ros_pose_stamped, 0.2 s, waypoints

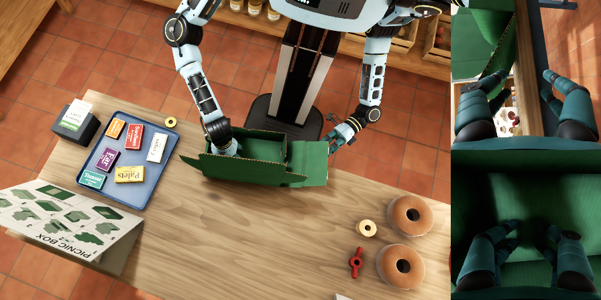R 455 -148 880, -1 9 -100, -20 98 9, 23, tips 19 -19 131, 19 20 131, -19 20 131, -19 -19 132. L 324 159 860, 83 -52 -22, -17 13 -98, 52, tips 18 34 131, 19 -34 131, -19 -34 131, -19 34 131. Base. Camera 797 9 1960, -31 -15 -94, -35 94 -3
right_pose: {position: {x: 0.4549, y: -0.1480, z: 0.8799}, orientation: {x: 0.102, y: -0.994, z: -0.046, w: 0.002}}
right_gripper: {position: 0.0228}
right_thumb: {thumb_x: 0.0186, thumb_y: -0.0191, thumb_z: 0.1314}
right_index: {index_x: 0.0186, index_y: 0.0199, index_z: 0.1312}
right_middle: {middle_x: -0.0186, middle_y: 0.0199, middle_z: 0.1310}
right_ring: {ring_x: -0.0186, ring_y: -0.0194, ring_z: 0.1315}
left_pose: {position: {x: 0.3238, y: 0.1586, z: 0.8598}, orientation: {x: -0.372, y: 0.685, z: -0.546, w: 0.306}}
left_gripper: {position: 0.0522}
left_thumb: {thumb_x: 0.0183, thumb_y: 0.0340, thumb_z: 0.1309}
left_index: {index_x: 0.0186, index_y: -0.0345, index_z: 0.1312}
left_middle: {middle_x: -0.0186, middle_y: -0.0340, middle_z: 0.1310}
left_ring: {ring_x: -0.0186, ring_y: 0.0339, ring_z: 0.1311}
base: {forward: 0.0000, left: 0.0000, turn_left: 0.000}

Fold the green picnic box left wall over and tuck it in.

right_pose: {position: {x: 0.4539, y: -0.1477, z: 0.8697}, orientation: {x: 0.102, y: -0.993, z: -0.054, w: 0.005}}
right_gripper: {position: 0.0287}
right_thumb: {thumb_x: 0.0186, thumb_y: -0.0236, thumb_z: 0.1329}
right_index: {index_x: 0.0186, index_y: 0.0197, index_z: 0.1315}
right_middle: {middle_x: -0.0186, middle_y: 0.0201, middle_z: 0.1317}
right_ring: {ring_x: -0.0186, ring_y: -0.0225, ring_z: 0.1333}
left_pose: {position: {x: 0.3313, y: 0.1314, z: 0.8957}, orientation: {x: -0.348, y: 0.721, z: -0.535, w: 0.269}}
left_gripper: {position: 0.0528}
left_thumb: {thumb_x: 0.0183, thumb_y: 0.0339, thumb_z: 0.1309}
left_index: {index_x: 0.0186, index_y: -0.0355, index_z: 0.1321}
left_middle: {middle_x: -0.0186, middle_y: -0.0339, middle_z: 0.1310}
left_ring: {ring_x: -0.0186, ring_y: 0.0340, ring_z: 0.1311}
base: {forward: -0.0003, left: 0.0003, turn_left: 0.000}
